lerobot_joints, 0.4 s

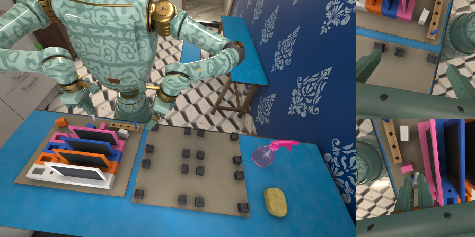R joints 87 16 -85 106 119 -109 32, 393 6 220, -1 10 -100, 100 3 -1, 9. L joints 65 71 -60 122 126 -92 -15, 385 246 231, 0 -42 -91, -100 -1 0, 110. Torso joints 368. Base. Camera 775 354 724, -62 -1 -79, -10 99 7
{"right_j1.pos": 87.4, "right_j2.pos": 16.2, "right_j3.pos": -84.8, "right_j4.pos": 105.5, "right_j5.pos": 119.0, "right_j6.pos": -108.5, "right_j7.pos": 31.6, "right_grip.pos": 8, "left_j1.pos": 64.8, "left_j2.pos": 70.7, "left_j3.pos": -59.7, "left_j4.pos": 122.1, "left_j5.pos": 126.0, "left_j6.pos": -92.5, "left_j7.pos": -14.5, "left_grip.pos": 100, "t1.pos": 367.6, "forward.pos": 0.0, "left.pos": 0.0, "turn_left.pos": 0.0}

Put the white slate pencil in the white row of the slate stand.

{"right_j1.pos": 88.7, "right_j2.pos": 24.0, "right_j3.pos": -80.4, "right_j4.pos": 97.3, "right_j5.pos": 124.3, "right_j6.pos": -113.8, "right_j7.pos": 18.3, "right_grip.pos": 7, "left_j1.pos": 64.9, "left_j2.pos": 70.7, "left_j3.pos": -59.7, "left_j4.pos": 122.1, "left_j5.pos": 126.1, "left_j6.pos": -92.7, "left_j7.pos": -14.4, "left_grip.pos": 100, "t1.pos": 366.9, "forward.pos": 0.0, "left.pos": 0.1, "turn_left.pos": 0.0}
